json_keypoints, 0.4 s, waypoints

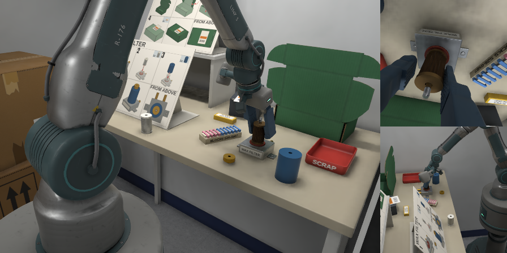R 572 -92 71, 34 -6 -94, 19 98 0, 45. Camera -201 -416 432, 74 54 -41, 60 -80 3
{"arm": {"points": [530.6, -84.2, 183.5, 565.6, -123.8, 71.0, 578.0, -60.0, 71.1]}}

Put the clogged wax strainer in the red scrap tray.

{"arm": {"points": [530.2, -82.9, 183.1, 566.9, -117.3, 71.0, 577.0, -65.3, 70.9]}}
